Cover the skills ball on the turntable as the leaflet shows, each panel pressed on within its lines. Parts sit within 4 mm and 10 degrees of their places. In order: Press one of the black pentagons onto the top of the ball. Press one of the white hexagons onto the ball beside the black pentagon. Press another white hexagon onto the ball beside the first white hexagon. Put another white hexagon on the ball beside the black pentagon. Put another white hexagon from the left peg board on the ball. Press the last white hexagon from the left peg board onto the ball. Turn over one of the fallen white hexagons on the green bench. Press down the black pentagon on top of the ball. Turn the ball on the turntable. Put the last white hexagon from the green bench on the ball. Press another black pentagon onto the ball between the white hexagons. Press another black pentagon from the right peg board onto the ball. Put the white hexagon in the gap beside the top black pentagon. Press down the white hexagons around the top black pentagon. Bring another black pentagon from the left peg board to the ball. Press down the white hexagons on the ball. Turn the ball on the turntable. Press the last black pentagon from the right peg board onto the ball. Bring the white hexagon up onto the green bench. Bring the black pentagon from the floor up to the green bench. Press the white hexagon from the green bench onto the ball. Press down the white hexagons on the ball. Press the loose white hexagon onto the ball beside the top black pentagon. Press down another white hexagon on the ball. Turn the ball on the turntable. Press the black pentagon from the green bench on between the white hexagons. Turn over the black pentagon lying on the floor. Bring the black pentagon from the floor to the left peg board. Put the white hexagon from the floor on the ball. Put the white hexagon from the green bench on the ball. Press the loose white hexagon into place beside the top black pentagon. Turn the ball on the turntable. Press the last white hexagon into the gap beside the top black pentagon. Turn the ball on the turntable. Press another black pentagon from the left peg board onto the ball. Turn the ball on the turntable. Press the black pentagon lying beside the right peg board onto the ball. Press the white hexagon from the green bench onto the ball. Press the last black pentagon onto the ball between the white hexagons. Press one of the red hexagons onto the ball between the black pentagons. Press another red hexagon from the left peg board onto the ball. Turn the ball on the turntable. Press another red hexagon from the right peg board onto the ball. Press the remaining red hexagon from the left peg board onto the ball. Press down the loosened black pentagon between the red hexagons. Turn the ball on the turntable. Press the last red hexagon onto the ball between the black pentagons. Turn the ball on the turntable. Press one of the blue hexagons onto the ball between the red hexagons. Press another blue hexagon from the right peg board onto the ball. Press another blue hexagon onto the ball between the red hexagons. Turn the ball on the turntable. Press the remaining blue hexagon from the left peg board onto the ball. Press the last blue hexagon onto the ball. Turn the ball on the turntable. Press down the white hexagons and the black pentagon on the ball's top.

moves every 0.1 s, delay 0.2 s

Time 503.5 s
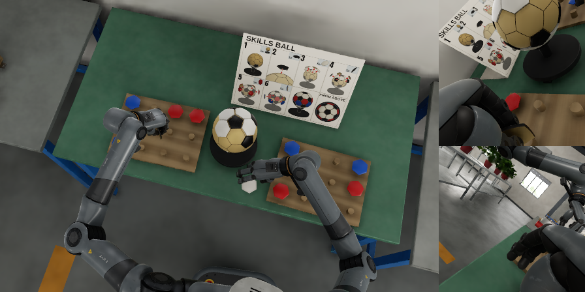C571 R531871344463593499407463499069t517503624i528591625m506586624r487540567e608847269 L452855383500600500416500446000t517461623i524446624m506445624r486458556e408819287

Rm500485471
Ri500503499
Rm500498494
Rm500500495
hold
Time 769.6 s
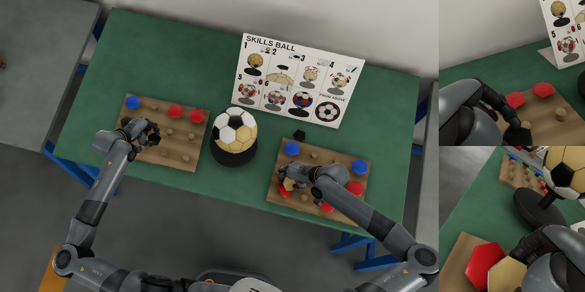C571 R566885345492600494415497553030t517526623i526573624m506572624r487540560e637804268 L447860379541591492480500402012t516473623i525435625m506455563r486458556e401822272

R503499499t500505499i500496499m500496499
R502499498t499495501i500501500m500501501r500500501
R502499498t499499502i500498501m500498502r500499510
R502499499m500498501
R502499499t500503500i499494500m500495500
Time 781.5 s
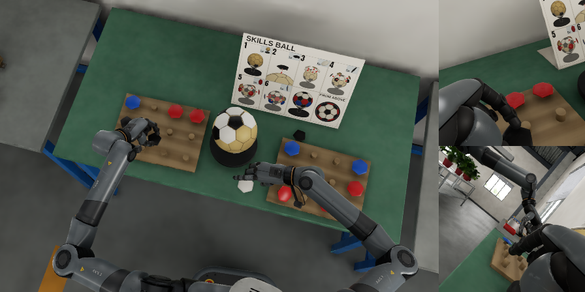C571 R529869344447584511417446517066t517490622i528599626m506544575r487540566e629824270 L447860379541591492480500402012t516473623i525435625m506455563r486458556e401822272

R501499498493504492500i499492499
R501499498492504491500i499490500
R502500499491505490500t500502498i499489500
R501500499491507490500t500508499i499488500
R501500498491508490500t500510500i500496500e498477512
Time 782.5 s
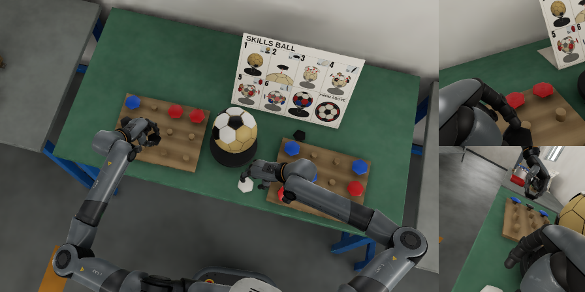C571 R531870342477597489413485547031t517513624i526575625m506544575r487540566e629805280 L446860379541591492480500402012t516473623i525435625m506455563r486458556e401822272

R501505500491514495500t500505500m500500501
R500506500492515496500t500502500i500499500
R500505502493516498500t500507499i499493498m500500498r500500499
R500507502494517499500t500502500i500501500m500500499r500500501
R500508502495518500500i500502500
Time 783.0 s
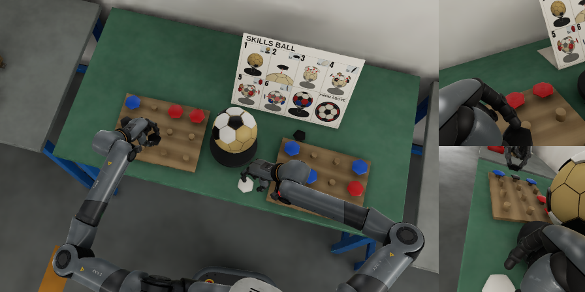C571 R532873341482596477428503569026t517516624i526573625m506544575r487540566e627804283 L447860379541591492480500402012t516473623i525435625m506455563r486458556e401822272

R500508502496518501500m500500501r500500501
R500507502498518502500
R500507502499518503500e502515492
R500507502499518503500
R499508502499517503500
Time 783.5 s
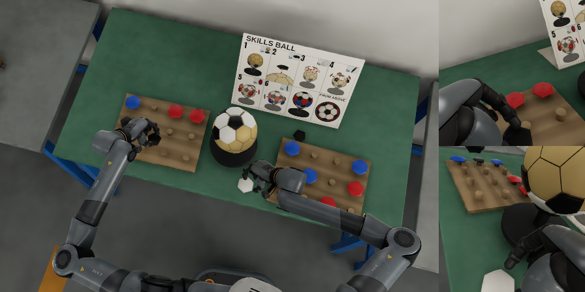C571 R531877343473593477455508589024t517518624i526574625m506544575r487540567e628810280 L447860379541591492480500402012t516473623i525435625m506455563r486458556e401822272

R499508502500516504500
R499507502501515504500
R499506502501514503500
R499505501501511503500
R500504501502509503500
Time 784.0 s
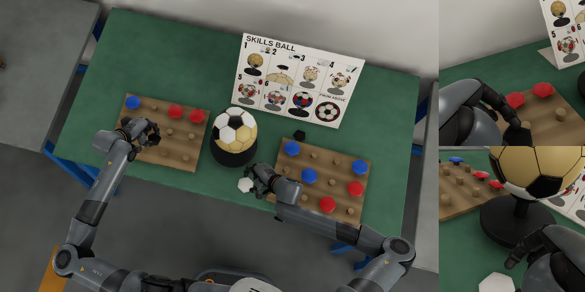C571 R530881344461591487483507598024t517518624i526574625m506544575r487540567e627821275 L447860379541591492480500402012t516473623i525435625m506455563r486458556e401822272

R500503501
hold
R500500500500500500500
hold
hold
R498502499500500499500
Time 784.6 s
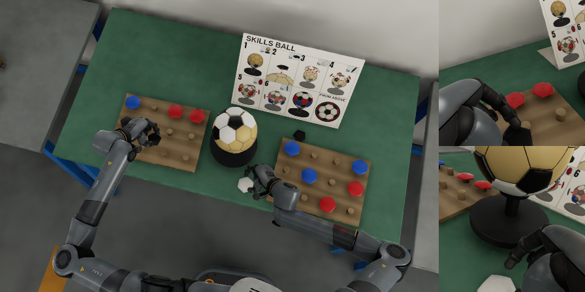C571 R530882345457590493494505600024t517518624i526574625m506544575r487540567e626827272 L447860379541591492480500402012t516473623i525435625m506455563r486458556e401822272

R496505499
R495507499499500499500
R496507499
R498506499
R500506499
hold
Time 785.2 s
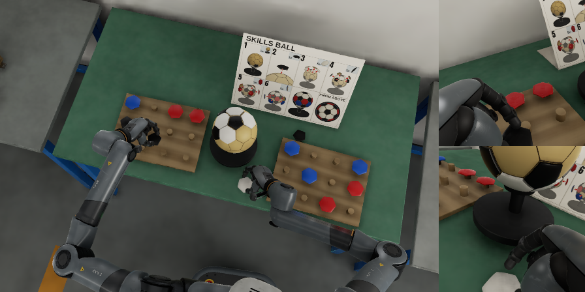C571 R528885345458591492494506600024t517518624i526574625m506544575r487540567e625828273 L446860379541591492480500402012t516473623i525435625m506455563r486458556e401822272

hold
R500500500
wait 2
R500501500
hold
R500502500
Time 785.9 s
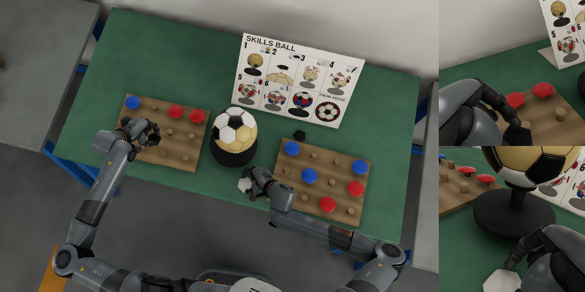C571 R528886345458591492494506600024t517518624i526574625m506544575r487540567e624829273 L447860379541591492480500402012t516473623i525435625m506455563r486458556e401822272

R500502500
R500502499
R500502499
R500502500
hold
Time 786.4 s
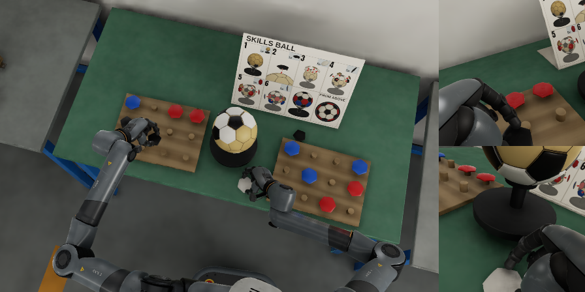C571 R528887344459591492494506600024t517518624i526574625m506544575r487540567e624830272 L447860379541591492480500402012t516473623i525435625m506455563r486458556e401822272

R500502500
hold
R500502500
R500502500
R500500500i500501500
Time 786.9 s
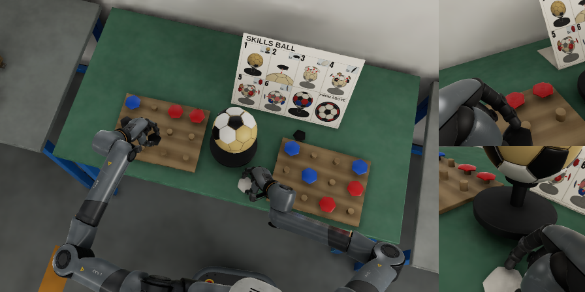C571 R528888345458591492494506600024t517518624i526574625m506544575r487540567e624830272 L447860379541591492480500402012t516473623i525435625m506455563r486458556e401822272

Rt500501500
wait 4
R500502500
R500503500t500504499i500498500
Rt500505500i500496500
hold
Rt500503500i500497500
Rt500511498i499490498m500500498r500500498
Rt501518496i499483496m500500497r500500497
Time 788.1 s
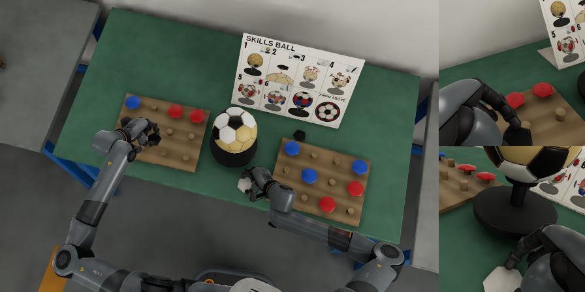C571 R528888345458591492494506600023t517519624i526573625m506544575r487540567e624831272 L447860379541591492480500402012t516473623i525435625m506455563r486458556e401822272

Rt501520495i498482495
Rm500500497r500500497
Rm500500497r500500497
Rm500500497r500500497
Rm500500497r500500497
hold
R501501500m500500497r500500497
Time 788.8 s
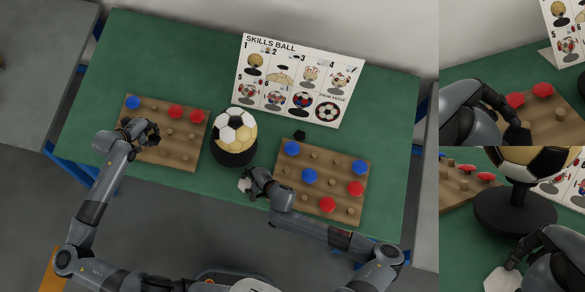C571 R528888345458591492494506600020t517522623i526572625m506544569r487540561e624831272 L446860379541591492480500402012t516473623i525435625m506455563r486458556e401822272

R501500500
R501497499m500500497r500501498
R501495498
R500496499t502512498i499488497m500501498r500501499
Rt502507499i499493499m500501498r500501499
R500499500r500501499
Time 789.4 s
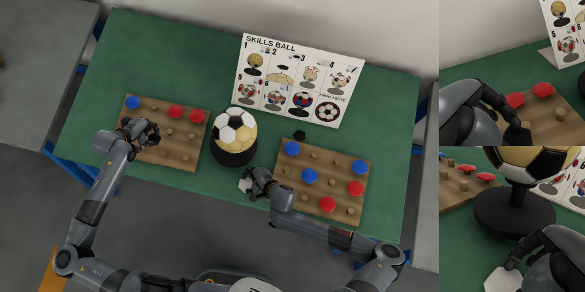C571 R528887344459591492494506600019t515522623i526572625m506544565r487541558e624830272 L447860379541591492480500402012t516473623i525435625m506455563r486458556e401822272

Rr500502499
R500499499
R501495495t502506499
R503490490i500494499m500500501r500500501
R505486485r500499501
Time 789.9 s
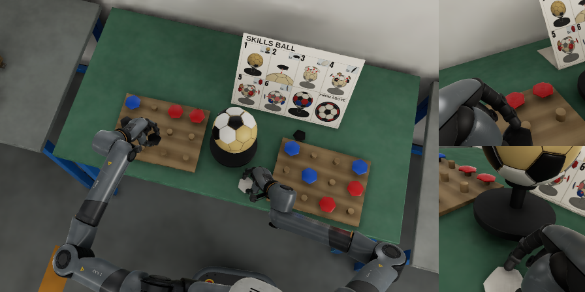C571 R528886344458591492494506600020t516522623i526572625m506545563r486543556e624830272 L447860379541591492480500402012t516473623i525435625m506455563r486458556e401822272

R505483483t501505499i500495499m500500502
R503486489r500499501
R501491496500499499500t501507499i500493498
R499490500t501506500i500494499
R499488501500498499500t501506499m500500499
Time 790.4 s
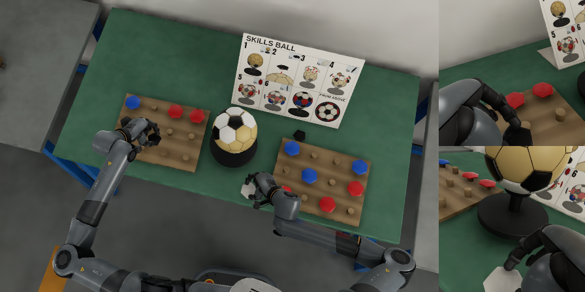C571 R530879337459591492494506600020t516522623i526572625m506545565r487542557e629827268 L447860379541591492480500402012t516473623i525435625m506455563r486458556e401822272

R500485501500496499500t501507499i499493499r500501499
R499483501501494499500e504484507
R498481501502491498500t501506499i500494499
R498481501501489496500t501505499i500495499
R498482501501488496500m500500501r500499501
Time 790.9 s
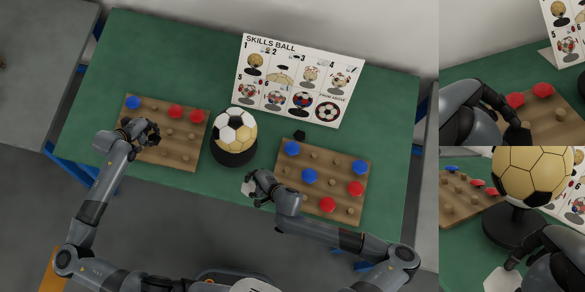C571 R530872337461592490487505599020t516522624i526572625m506545564r486543557e630821271 L447860379541591492480500402012t516473623i525435625m506455563r486458556e401822272

R498483501502487496500t501504499i500496499
R498484501502486496500m500499502r500499502
R498484501502485496500
R497485502502485495500t501506499i500494499
R497485502502485495500t501507499i499493499m500500499r500501499
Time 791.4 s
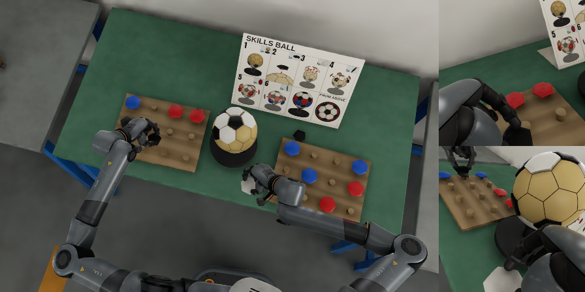C571 R529862338472595485463503593020t516522623i526572625m506544566r487542558e631811276 L447860379541591492480500402012t516473623i525435625m506455563r486458556e401822272

R497485501502485495500m500501498
R497485501502485496500r500501498e495481510
R497486501502485496500e494482510
R497486502502486495500e496484508
R497486502502486495500t501506499i500494498
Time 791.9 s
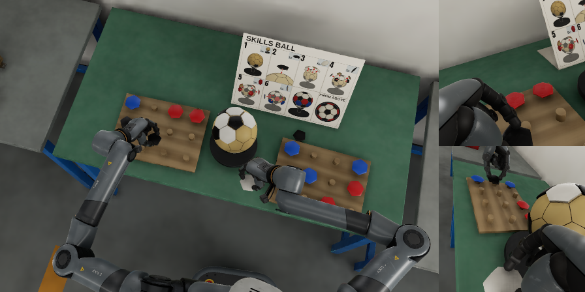C571 R528854339485597483438504578020t516522623i526572625m506545564r486543557e629801281 L447860379541591492480500402012t516473623i525435625m506455563r486458556e401822272

R497486501502485496500r500500501
R496486502502485496500t501505499i500495499m500500501
R496487502502485495500t501507499i499494499
R497487502503485495500i499493499
R497487501502485496500t501508499m500500499r500500499
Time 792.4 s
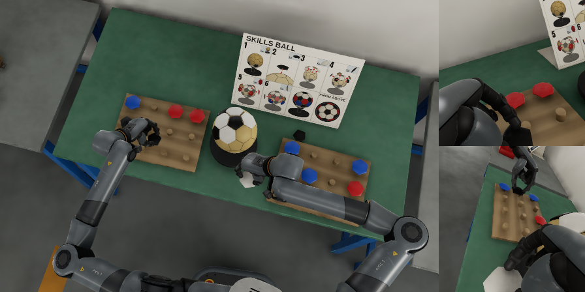C571 R527847340498599485419507558020t516522623i526572625m506545565r486543558e626794286 L447860379541591492480500402012t516473623i525435625m506455563r486458556e401822272

R497487502502486496500
R496488502502486495500
R497488502502486495500t501507499
R497489502502485496500
R497489502502485496500t501506499i499494499
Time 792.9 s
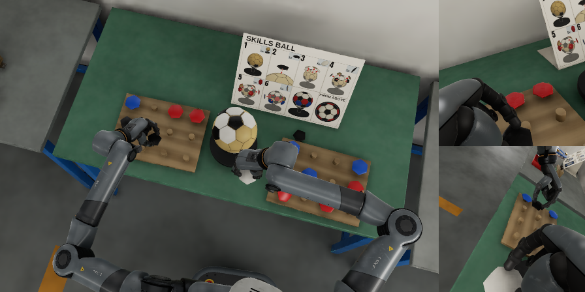C571 R525840341510599491407513534020t516522623i526572625m506545564r486543557e620790291 L447860379541591492480500402012t516473623i525435625m506455563r486458556e401822272

R496489502502486495500
R497489502503486495500t501505499m500500501r500500501e488490508
R497490502503485495500
R497490502502485495500r500499501
R497491502502486496500i499495499
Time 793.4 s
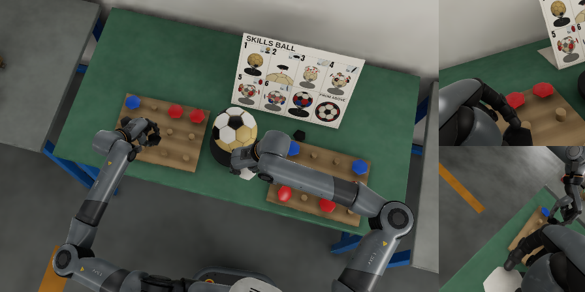C571 R524834343520598500402520508020t516522623i526572625m506545564r486543557e614786296 L447860379541591492480500402012t516473623i525435625m506455563r486458556e401822272

R497491503502486496500m500499501
R497491503502485495500
R497491503502485495500
R497492503502486495500
R497493503503486495500
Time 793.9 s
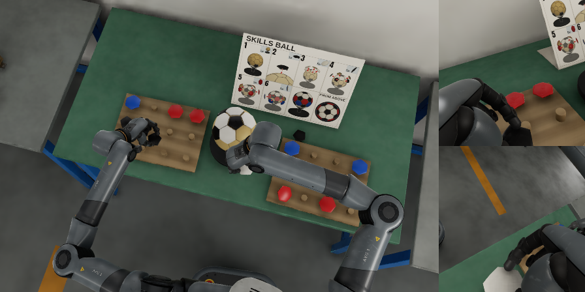C571 R523829345527596510406529481020t516522623i526572625m506544566r487542558e607784300 L447860379541591492480500402012t516473623i525435625m506455563r486458556e401822272

R498493503503485495500
R498494503502485495500
R498494503502486496500
R498494503502486496500e489491503
R498495503502485495500e490492502
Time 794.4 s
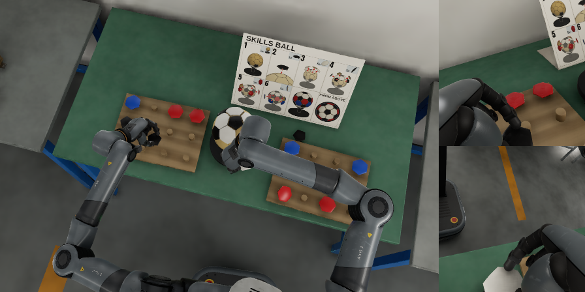C571 R521825347531592523418538457020t516522623i526572625m506544566r487542558e600781303 L447860379541591492480500402012t516473623i525435625m506455563r486458556e401822272

R498495503503485495500
R498495504503486495500
R499496504502486495500
R499497504502485496500
R499497504502485496500
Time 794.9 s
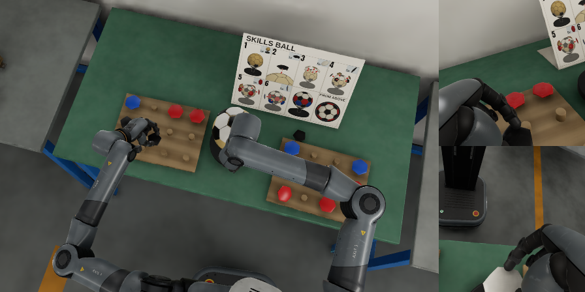C571 R520823349531588536436547439020t516522623i526572625m506544566r487542558e594778304 L447860379541591492480500402012t516473623i525435625m506455563r486458556e401822272

R499497505502486495500
R499498505503486495500
R500499504503485495500
R500500504502485495500
R500500505502486495500
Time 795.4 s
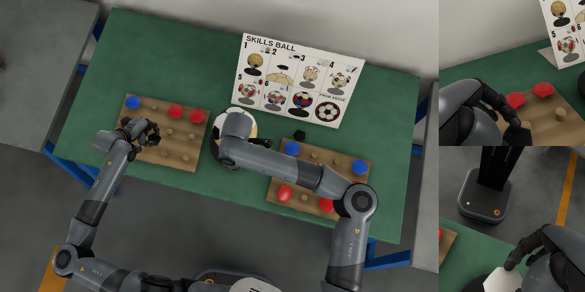C571 R520821352526584547460554426020t516522623i526572625m506544566r487542558e589777306 L446860379541591492480500402012t516473623i525435625m506455563r486458556e401822272

R500500506503486496500
R501501506503485496500e497496500
R501501505502485495500
R501502505502486495500
R501503506502485496500
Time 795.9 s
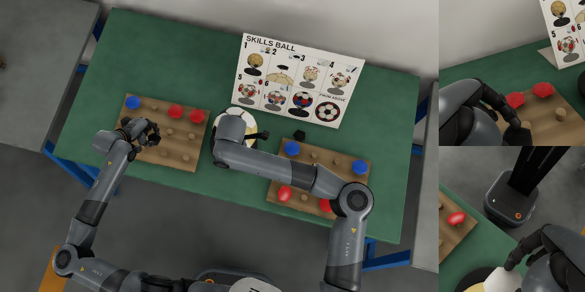C571 R520821356518580557487560421020t516522623i526572625m506544566r487542558e587776306 L447860379541591492480500402012t516473623i525435625m506455563r486458556e401822272

R501503507503485496500
R502504507503486495500
R502504506502487496500
R501504505502489497500
R501505506502492497500
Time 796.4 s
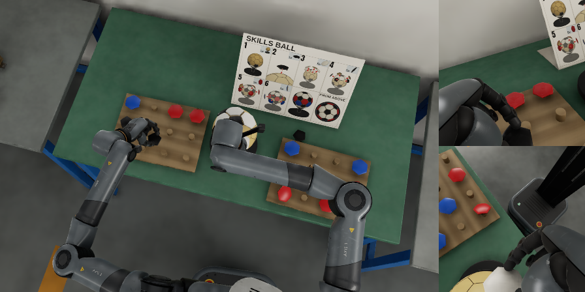C571 R520823360508576564514563424020t516522623i526572625m506544566r487542558e586776306 L447860379541591492480500402012t516473623i525435625m506455563r486458556e401822272

R502506507501493497500
R503507508501494498500
R502506507501496499500
R502504505
R501502502500499500500
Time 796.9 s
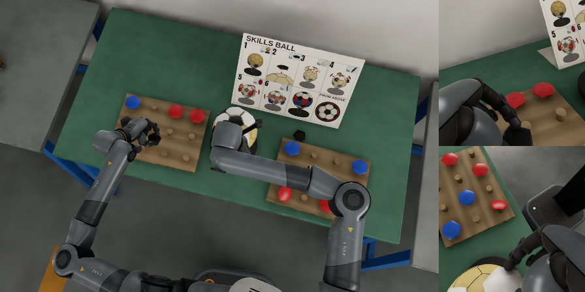C571 R521826364502574567528564428020t516522623i526572625m506544566r487542558e586777306 L446860379541591492480500402012t516473623i525435625m506455563r486458556e401822272

hold
R500500500
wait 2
R503502503500500501500
R506504506500500502500
R507505507501500503500
